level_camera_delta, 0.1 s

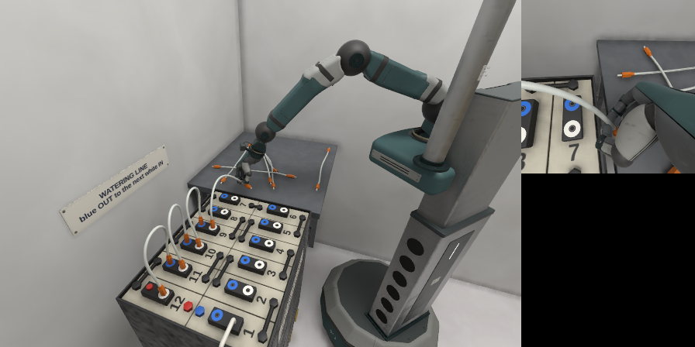R -78 570 798, -9 85 -52, -53 40 74, 0, tips 18 38 106, 19 56 107, 6 45 63. Base. Camera 1479, 0 54 84, 100 1 0

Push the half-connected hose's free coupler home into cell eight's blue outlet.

R492496507507483494501t500507497i501493497m500499500 B500500500
